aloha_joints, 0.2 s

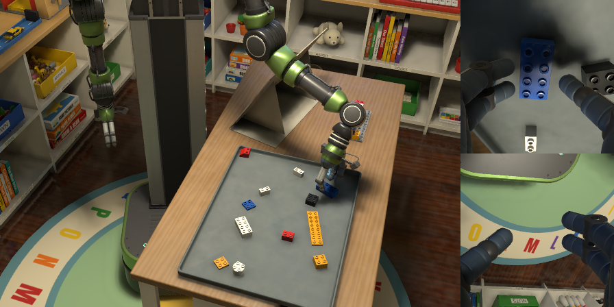R joints -11 -29 30 0 -18 0, -77 -252 627, 38 8 -92, 90 19 39, 45, tips 0 -32 145, 12 30 147, -12 30 147. L joints 51 11 62 40 -82 73, 395 498 828, 0 0 -100, 68 -73 0, 40, tips 0 29 145, 12 -29 147, -12 -28 146. Torso joints 803. Base. Camera 1592 122 1989, -76 4 -65, 5 100 1
[0.890, 0.187, 1.086, 0.700, -1.432, 1.276, 0.32, 0.000, 0.029, 0.145, 0.012, -0.029, 0.147, -0.012, -0.028, 0.146, -0.199, -0.505, 0.517, -0.005, -0.315, 0.000, 0.36, 0.000, -0.032, 0.145, 0.012, 0.030, 0.147, -0.012, 0.030, 0.147, 0.803, 0.000, 0.000, 0.000]

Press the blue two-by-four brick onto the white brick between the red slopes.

[0.887, 0.200, 1.018, 0.704, -1.377, 1.245, 0.31, 0.000, 0.027, 0.145, 0.012, -0.027, 0.147, -0.012, -0.026, 0.146, -0.199, -0.505, 0.517, -0.005, -0.314, 0.000, 0.36, 0.000, -0.032, 0.145, 0.012, 0.031, 0.147, -0.012, 0.031, 0.147, 0.803, 0.000, 0.000, 0.000]
